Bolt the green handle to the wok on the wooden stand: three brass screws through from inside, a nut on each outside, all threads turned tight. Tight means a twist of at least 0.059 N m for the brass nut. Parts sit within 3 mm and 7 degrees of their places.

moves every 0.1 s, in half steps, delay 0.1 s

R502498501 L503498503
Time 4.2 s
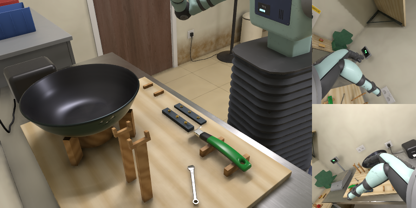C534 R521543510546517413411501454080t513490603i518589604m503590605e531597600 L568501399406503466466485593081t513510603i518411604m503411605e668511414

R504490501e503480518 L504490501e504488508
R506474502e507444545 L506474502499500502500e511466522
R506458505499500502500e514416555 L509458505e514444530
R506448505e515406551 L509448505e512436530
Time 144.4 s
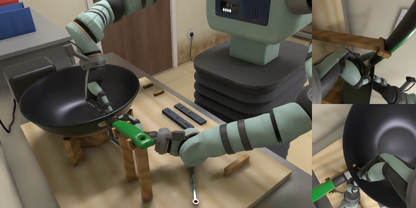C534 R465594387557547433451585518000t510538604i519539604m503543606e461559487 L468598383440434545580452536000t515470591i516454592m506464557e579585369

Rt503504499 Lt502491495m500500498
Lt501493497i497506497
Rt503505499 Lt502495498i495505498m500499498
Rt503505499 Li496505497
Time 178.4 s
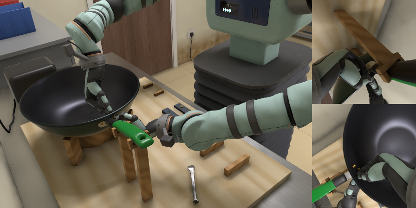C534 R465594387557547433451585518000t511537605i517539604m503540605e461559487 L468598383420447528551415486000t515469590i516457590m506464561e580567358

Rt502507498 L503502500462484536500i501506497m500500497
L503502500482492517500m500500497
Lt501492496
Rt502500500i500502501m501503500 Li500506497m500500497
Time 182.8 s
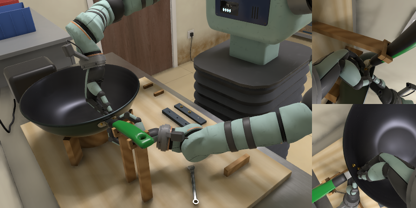C534 R465594387557547433451585518000t511537605i518542606m503542605e461559487 L468597383432436536572432515006t515473590i515446592m505463559e582585367

L504494505558524444500
L503492502553522444500
Ri499498499 L503494500532512464500
L501494498510504487500
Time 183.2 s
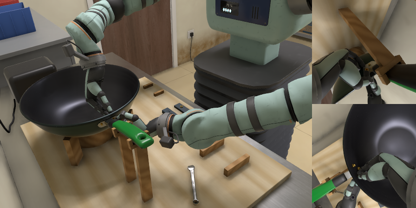C534 R465594387557547433451585518000t511537605i518542606m503542606e461559487 L468597383415454524539412472007t515474590i515447592m505463562e580564357

hold
hold
hold
R502498501 L500494503
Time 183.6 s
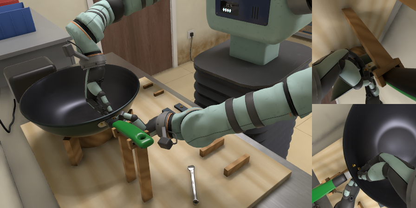C534 R465594387557547433451585518000t511537605i517543605m503542606e461559487 L468598383414456524537412470007t515474590i515447592m505463562e578559356

hold
L502496504
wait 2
L502498501t500498501i500503500
L500500503t500496501i500505500
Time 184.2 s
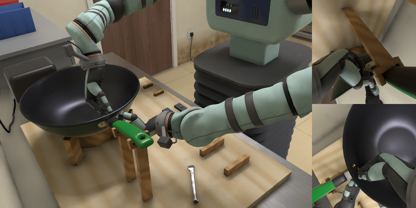C534 R465595387557547433451585518000t511537605i517543605m503542606e461559487 L468597383414456525537412470007t515474590i515447592m505463562e578559356

Lt500496500
Lt500496500i501505500
Lt500502500i501505500
L503496502496498505500i501505500
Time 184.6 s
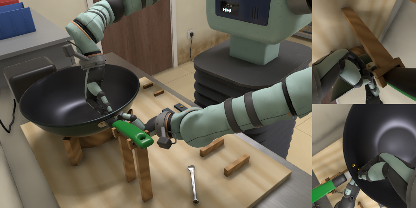C534 R465594387557547433451585518000t511537605i517543605m503542606e461559487 L468598383414456525537412471001t515471591i515452592m505463562e578559357

L500498503475492526500t500500499i500501499
L498498503454484548500t500496498i500502498m500500499
R504498501 L500498500443478557500t500495498i500502498m500500497
L501498498441474558500i500503498
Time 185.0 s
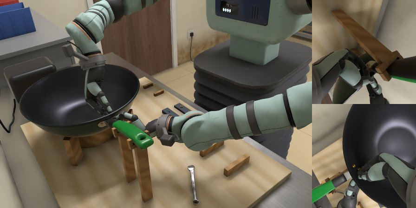C534 R465595387557547433451585518000t511537605i517543605m503542606e461559487 L468597384421445529554416489000t515472590i516455591m505463562e581571360

Rt502503499i500497499 L501498498437472555500t500495499i501504498m500500497
L500498500442474549500t500495498i501505498m500500497
L502498501464482530500t500494497i501506497
Lt501494497m500500498
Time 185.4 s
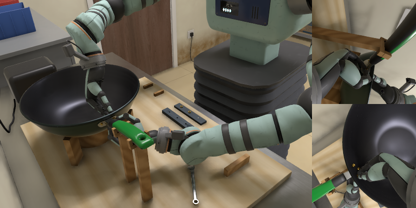C534 R465595387557547433451585518000t511537605i518543605m503542606e461559487 L468597383441433545581453536000t515471590i516454591m505463558e580589371

Rt502508498i499493498m501496499 Lt501493497i501507497m500500498
Rt502509498i499492497 L502496501500500500500m500500498
Lt501494497i501506497m500500498
Lt501495498i501504498
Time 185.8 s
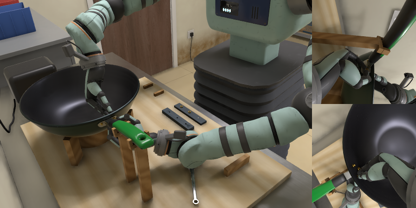C534 R465595387557547433451585518000t511537605i518542606m504541606e461559487 L468598383441433546581456539000t514471591i516455592m505463555e580589372

Rt501500499i500499500m500501499 L503494502t500498499i500501499m500500501
Lt500501500i500499500
Rt502507498i499492497m500496498 L502494504t500502500i500499500
Rt502509498 L502494504505502496500t500503500i500498500
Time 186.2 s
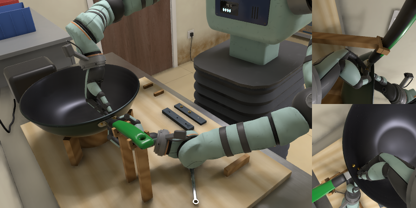C534 R465595387557547433451585518000t512537605i518543606m504542606e461559487 L468597383441433546581456539000t514471590i516454592m506463555e580589372

L503494502526512479500t500503500i499497500
Rt501501500i499500500m500501500 L505494504550522460500t500503500i499495500
Rt501500499 L505494504560526451500t500501500
L505494504560526445500i499496500m500500501
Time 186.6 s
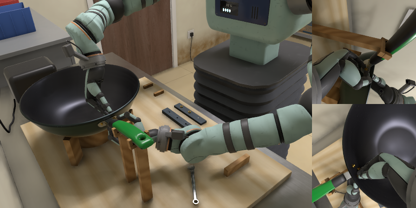C534 R465595387557547433451585518000t511537605i518542605m504541606e461559487 L468597384435435538575437521004t514474590i515451591m506463556e582585367

Ri500498499 L503494502558524441500m500501504
Rt501502499i500497499m500499499 L504494501553520444500i500499500m500500505
Rt502504499i500496499m500498499 L504494498532512464500
Rt502507498i500493497m500496498 Lm500500503
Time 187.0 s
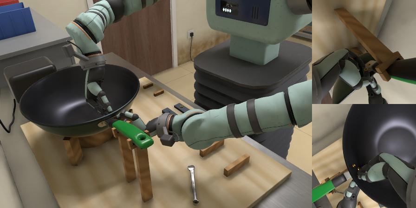C534 R465595387557547433451585518000t511536604i518543606m504542606e461559487 L468597384416452525542413475006t514474590i515447592m506464559e580564357

Rt502508498i499491497m500495499
Rt502509498
Rt501500500i499501500m500501500 Lt500497500i500503500
Ri500501500 L502498501t500496500i500505500
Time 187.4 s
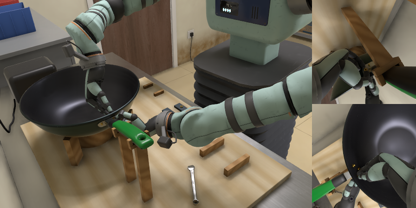C534 R465595387557547433451585518000t511537605i518541605m503541606e461559487 L468597383414456525537412470006t514474590i515447592m506464562e578559356

L500500503t500496500
Rt502503499i500497499m500499499 Lt500497500i500505500
Rt501504499 Lt501500500i500505500
Rt501509498i499492497m500495499 Lt500503500i500505500
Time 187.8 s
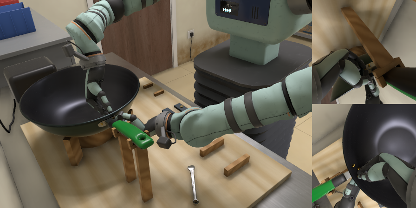C534 R465595387557547433451585518000t512537605i518542605m503542605e461559487 L468598383414456525537412471000t514470591i515453592m506464562e578559357

L502498501496498505500t500500499i500501499
L500498503475492526500t500496498i500502498m500500499
L500498503454484548500t501494498m500500498
L501498498443476557500i501503499
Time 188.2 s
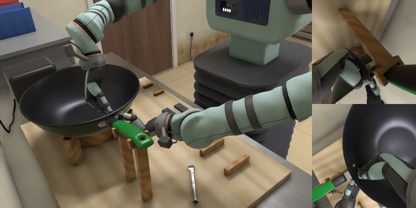C534 R465595387557547433451585518000t511537605i518541605m503541606e461559487 L468598384417451527544413479000t515472590i516455591m506464562e580565358

L501498498441474558500t501495498i501504498m500500497
L500498500437474555500t500494498i501505498
Rt502501500i500501500m501501499 L500496500442474549500i501506497m500500497
Rt503508498i499493498m501497498 L502496501464482530500t501494497
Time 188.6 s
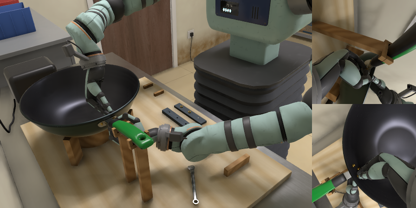C534 R465595387557547433451585518000t511538605i518541605m503541606e461559487 L468598383436435540576440524000t515470590i516454591m506463559e581585368

Rm501496498 Lt501493497i501507497m500500498
Lt501492496i501508496m500500498
hold
Lt501491495i501509495m500500498
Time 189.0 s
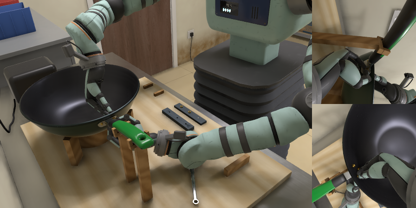C534 R465595387557547433451585518000t511538605i519541605m503541606e461559487 L468598383441433546581455538000t514470591i516454592m506463556e580589372

Lt501493497i501506497
L502494504t500498499i500502499m500500501
Lt500501500i498499500
Lt500502500i499498500m500500501
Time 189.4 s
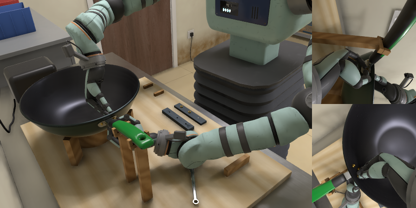C534 R465595387557547433451585518000t511538605i519541605m503541606e461559487 L468598383441433546581455538000t514470590i516454592m506463555e580589372

L502494504505502496500t500503500i499498500
L503494502528512476500t500504500i499497500
L503494502552522459500i499496500
L506496502562526449500i499496500
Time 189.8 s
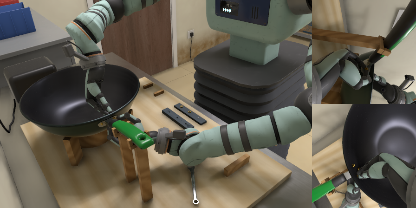C534 R465595387557547433451585517000t511538605i519541605m503541606e461559487 L468597384438434542578446530003t514473590i515452591m506463556e581587369

L506496502560526445500i499496500m500500503
Rt502507498i499494498 L503494502557524443500t501500500i500498500m500500504
L502494501551520446500m500500505
Rt501506498i499495498m500497499 L503494500530510467500
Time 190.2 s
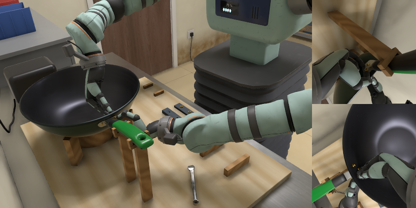C534 R465595387557547433451585518000t511538605i519541605m503541606e461559487 L468597384418450526546414479007t515474590i515447591m506464559e579563357

Ri499495498 L504494498509504489500m500500503
hold
Rt501506498 L502496501
Ri500497499m500498499
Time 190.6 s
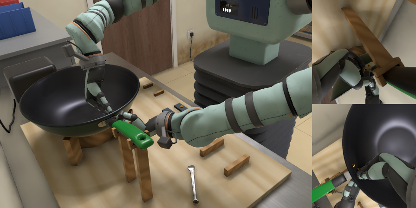C534 R465595387557547433451585518000t511537605i519540605m503541606e461559487 L468597383414456525537412470006t515474590i515447591m506464562e578559357

hold
hold
Rt500505498
hold
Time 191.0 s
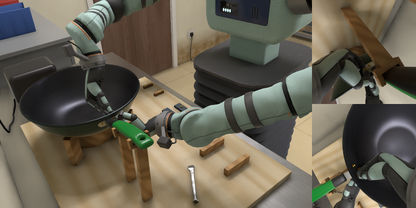C534 R465595387557547433451585518000t511538605i520540605m502541606e461559487 L468597383414456525537412471006t515474590i515447591m506464562e578559357

hold
Rt500505498
hold
hold
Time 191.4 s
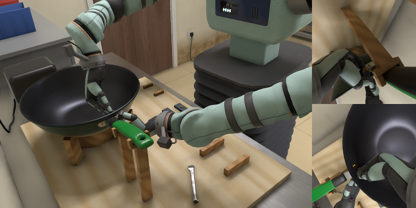C534 R465595387557547433451585518000t511538605i520540605m502541606e461559487 L468597383414456525537412471006t515474590i515447591m506464562e578559357

Ri499498499
hold
hold
hold
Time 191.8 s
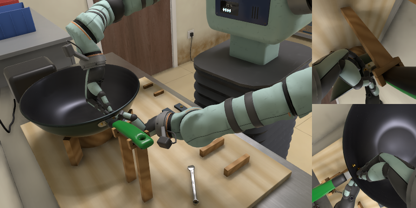C534 R465595387557547433451585518000t511537604i519539604m502541606e461559487 L468597383414456525537412471006t515474590i515447591m506464562e578559357

Ri500499499 Lt499497500i500503500
Rt500505498 L502500501t499496500i500505500
Lt500496500
Rm500499499 Lt500497500i500505500
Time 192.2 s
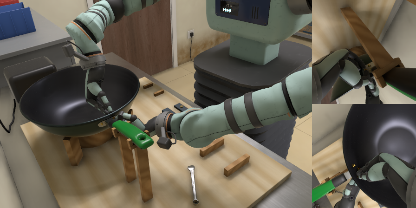C534 R465595387557547433451585518000t511537604i520538604m502541606e461559487 L468598383414456525537412471002t514472590i515450592m506464562e578559357

Lt500502500i500505500
L502496504498498503500i500505500
L499498504476492525500t500500499i500500499
Rt500506497i500499499m500498499 L499498502454484548500t501495498i501503498m500500499
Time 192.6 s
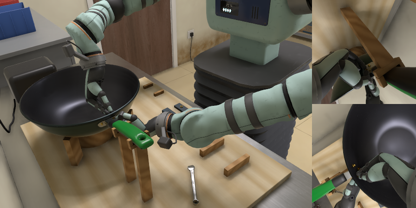C534 R465595387557547433451585518000t510537604i520538604m502541606e461559487 L468598383415453525541412474001t514473590i516455592m506464562e578560357

Rt500505498i501500500 L501498498443476557500m500500498
L501498498439474557500m500500497
L501500498437472555500t501495499i501504498
Rt500497500i500507502m500503500 L500498500441474551500t501495498i501505497m500500497
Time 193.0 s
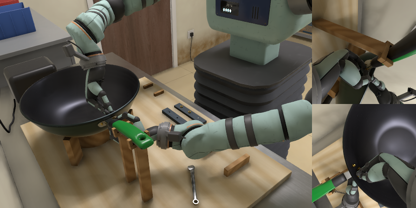C534 R465595387557547433451585518000t510538604i520538604m501541606e461559487 L468597383433436538573435519000t515471590i516454592m506464560e582582365

Rt500504499i500501500m501499500 L502498501464484530500t501494498i501506497
Lt501493497m500500497
Rt500499500i500504501m501500500 L502496504499498502500i500507497
Rt501504499i500500499m500497499 Lt501494497i500506497m500500497
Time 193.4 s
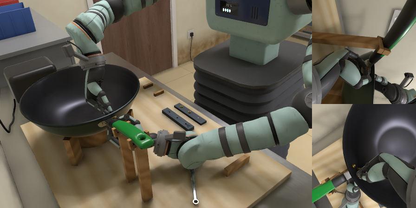C534 R465595387557547433451585518000t510538604i520538604m502542607e461559487 L468598383442433546581456538000t515471590i517455591m506464557e580589372

Rt501506498i500499499 L502494501t500495498i500505498
Rt501506498 Lt501494497i501506497m500500498
Lt501495498i501505498
Lt500498499i500502499m500500501
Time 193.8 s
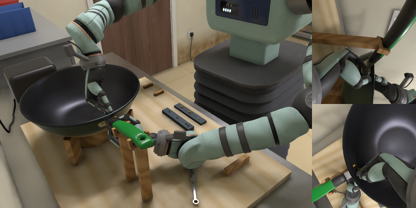C534 R465595387557547433451585518000t510538603i520537604m501542607e461559487 L468598383441433546581456539000t515471591i516455592m506464554e580589372

Rt501503499i500501500m501498499 L502494504t500501500i500499500
Rt501505498 Lt500502500i500498500
L503494502505502496500t500503500i500497500
Rt501503499 L503496502527512478500t500503500i499497500
